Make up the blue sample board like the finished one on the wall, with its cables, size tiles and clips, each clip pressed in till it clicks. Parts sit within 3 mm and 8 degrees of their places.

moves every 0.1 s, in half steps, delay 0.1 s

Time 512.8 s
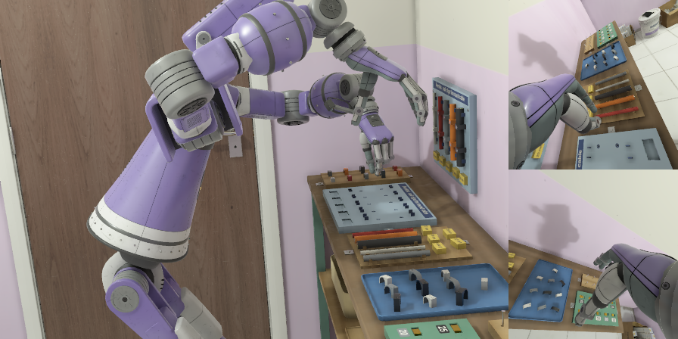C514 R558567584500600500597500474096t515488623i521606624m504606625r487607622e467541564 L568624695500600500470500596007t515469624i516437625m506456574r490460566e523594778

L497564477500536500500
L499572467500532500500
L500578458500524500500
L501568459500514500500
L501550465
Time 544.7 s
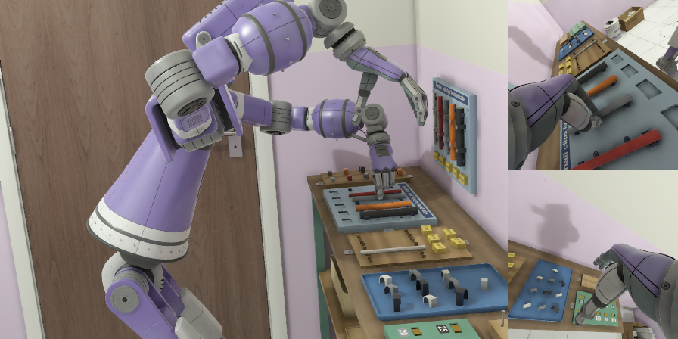C514 R558567584500600500597500474096t515488623i521606624m504606625r487607622e467541564 L577653743500600500493500600002t516466624i517443626m506455563r490457556e509601788

hold
hold
Lt502488497i501511496
Lt501496499i500504499
Lt500501500i500499500
Lt500501500
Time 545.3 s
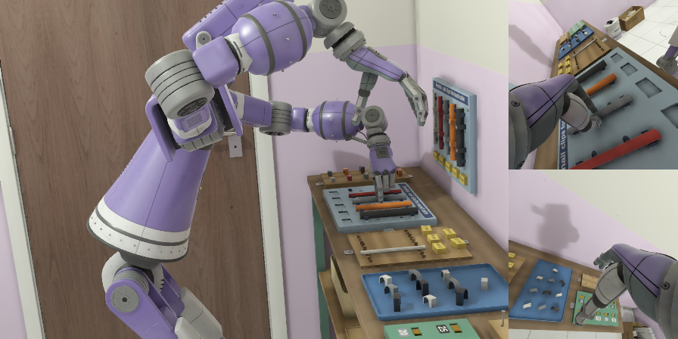C514 R558567584500600500597500474096t515488623i521606624m504606625r487607622e467541564 L577653743500600500494500600003t516467625i516442626m506455563r490457556e509601788

Lt500502500i500498500
Lt500502500i500498500
Lt500505500i499493500m500500502r500501502
Lt500504499i499493499r500501505
Lt500501500m500501507r500503506
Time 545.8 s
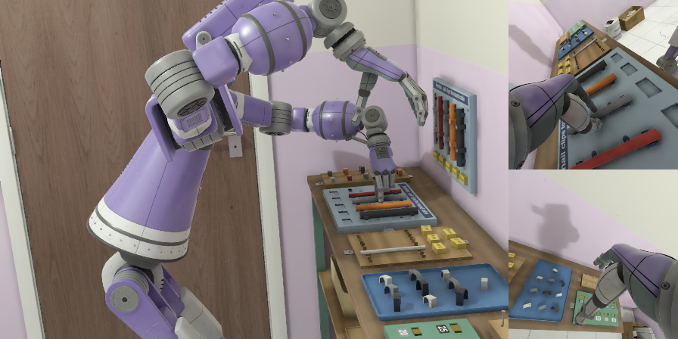C514 R558567584500600500597500474096t515488623i521606624m504606625r487607622e467541564 L577653743500600500493500600011t515472624i516436626m506455564r490458558e509601788

Li499499500m500501504r500502507
L500498500m500501507r500501505
L500480500m500500505r500500504
L500460500m500500505
L499452499
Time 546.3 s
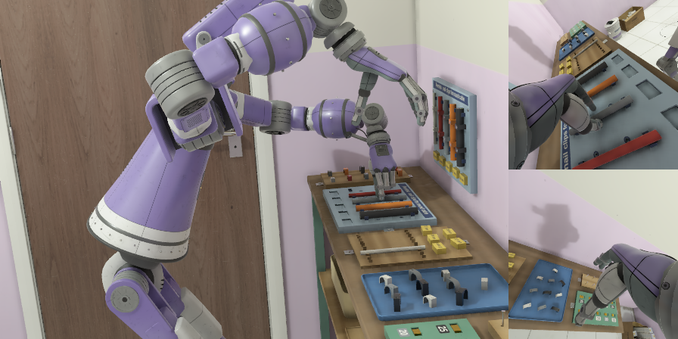C514 R558567584500600500597500474096t515488623i521606624m504606625r487607622e467541564 L577648743500600500494500600010t515471625i515435626m507457573r490460566e509599789

L499458499
L500472500
hold
hold
hold
Lt500501500i500498500
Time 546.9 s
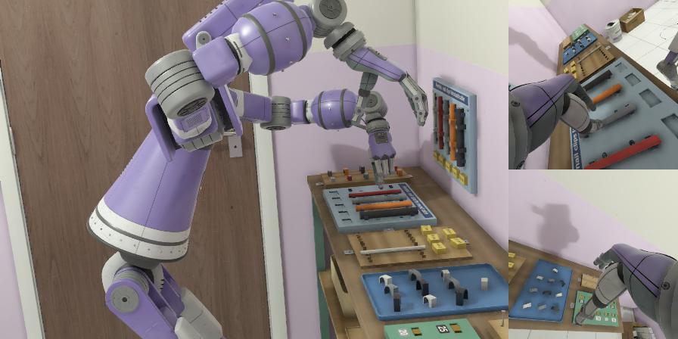C514 R558567584500600500597500474096t515488623i521606624m504606625r487607622e467541564 L577642743500600500493500600010t515471625i515435626m507457574r490460566e510597790

Lt499510502i499488502
Lt499524502i499474501
Lt500534499i500466498
Lt501531496i501472496
Lt501520496
hold
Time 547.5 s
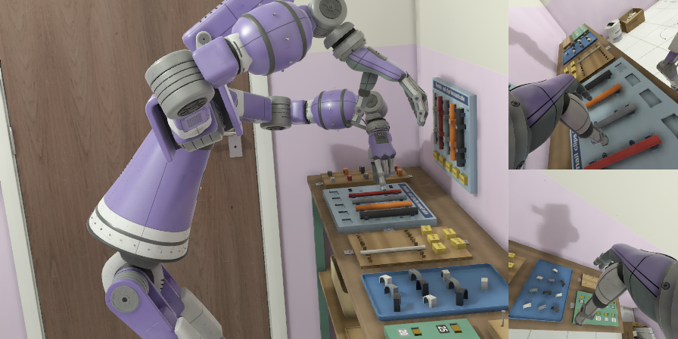C514 R558567584500600500597500474096t515488623i521606624m504606625r487607622e467541564 L577642743500600500493500600064t515506624i515398625m506457574r490460566e510597790

hold
Li500499500
L500500492t500490502i500510502
L499502473t500485501i500516500
L497504449t500484498i500516498
L494506421t500488493i500511491e518506482
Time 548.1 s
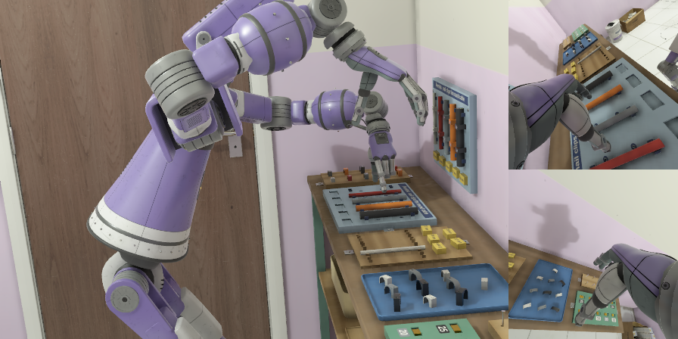C514 R558567584500600500597500474096t515488623i521606624m504606625r487607622e467541564 L576643737500600500493500600049t515498624i515410624m506457574r490460566e511598788

L493506400t500488486i501511484
L493506394500502500500t500490485i501511486
L493508394t501489489i501510491
L493508394t501488495i501510498
L492506393t501490498i501511500
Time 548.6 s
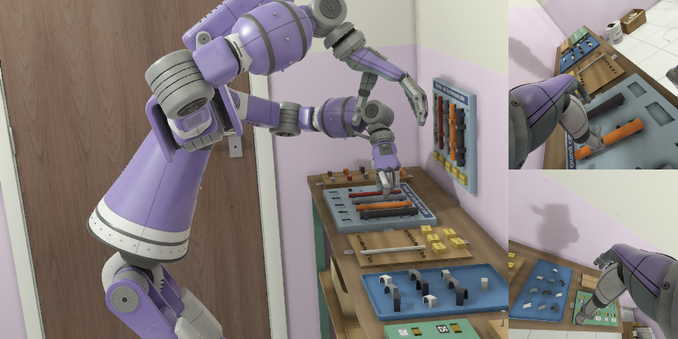C514 R558567584500600500597500474096t515488623i521606624m504606625r487607622e467541564 L575645711499600500495499600026t516483607i516426608m506457574r490460566e519602777

L492506393499502499500t501490499i501505500e534508443
L493508394t500497500i500501500e534506441
L493508394t499503499i500502498m500500499r500500499e533508434
L493508391t500505500i500502500m499500500r500500501e531508426
L493504394499502499500t500499500r500500501
